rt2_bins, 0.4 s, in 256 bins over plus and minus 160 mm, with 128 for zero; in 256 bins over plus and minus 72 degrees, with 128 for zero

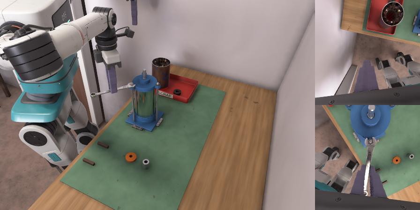R 331 -177 225, 0 -1 -100, 41 -91 1, 13. L 392 274 302, 0 0 -100, -12 -99 0, 0. Base. Camera 471 -867 737, 3 76 -65, 100 -2 2

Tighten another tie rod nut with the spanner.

0 124 144 128 128 129 100 255 128 128 128 128 128 128 255 128 128 128
